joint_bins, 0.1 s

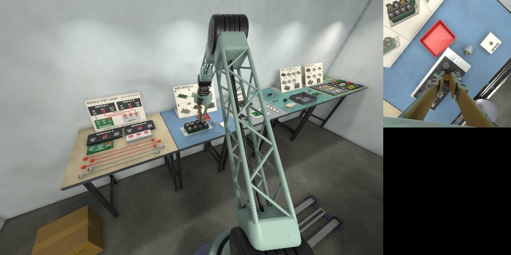R joints 19 51 82 0 47 40, 889 -298 932, 0 0 -100, -86 -51 0, 18. Torso joints 152. Camera 58 174 1594, 72 -32 -62, -41 -91 0

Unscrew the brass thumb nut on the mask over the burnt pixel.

128 128 128 128 128 97 0 128
